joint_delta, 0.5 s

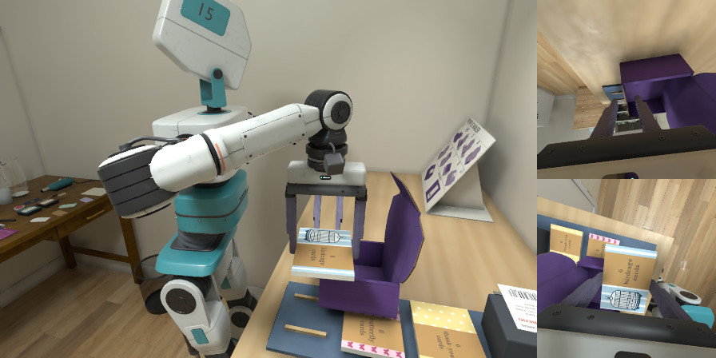R joints 131 71 -113 108 -73 102 -52, 392 -372 167, 0 0 -100, -100 3 0, 104. L joints 87 14 -92 97 -79 37 -18, 402 -199 101, -5 -79 -62, 100 -6 0, 40. Torso joints 391. Base. Camera 383 -880 498, -17 92 -35, 99 16 -4

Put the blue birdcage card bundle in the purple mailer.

R500500500500500500500490 L464451470456464465501484 B500500500
